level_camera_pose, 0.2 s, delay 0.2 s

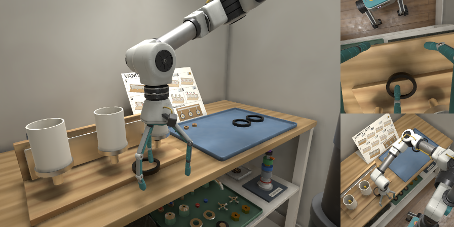R -36 315 486, 0 100 0, -100 0 7, 129, tips 0 -71 200, 62 35 200, -62 36 200. Base. Camera 369, -1 30 95, 100 3 0
R491579372500600500400500507129t500500500i500500500m500500500 B500500500

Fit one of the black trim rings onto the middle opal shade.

R484579382500600500400500507105t500510500i490495500m509494500
